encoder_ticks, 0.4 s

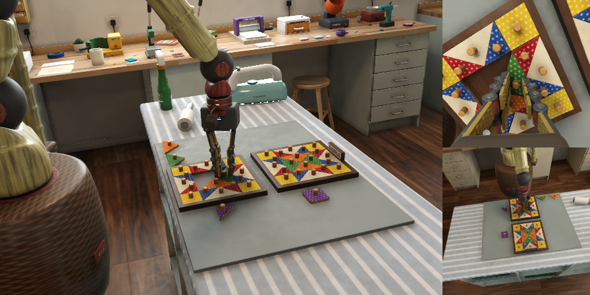R joints -29 11 39 97 -1 33 -58, 470 244 47, 0 -1 -100, 100 -4 0, 20. Torso joints 247. Base. Camera 684 -797 597, -19 89 -42, 98 17 -7
1717,2171,2491,3154,2042,2424,1386,20,247,0,0,2048

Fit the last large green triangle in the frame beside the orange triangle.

1717,2165,2488,3157,2042,2431,1386,24,247,0,0,2048
